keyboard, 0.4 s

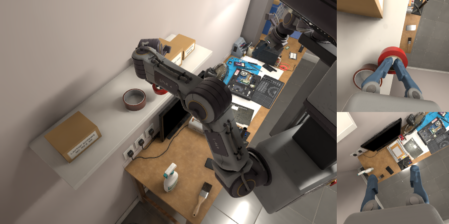R 386 567 759, -25 91 33, 80 0 60, 72. L -33 572 565, 13 98 17, 74 2 -68, 2. Base. Camera 1366, -1 79 61, 100 1 0

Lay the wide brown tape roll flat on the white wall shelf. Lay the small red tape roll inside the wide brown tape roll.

L> a63 f1 s18 k6 q3 j5 z3
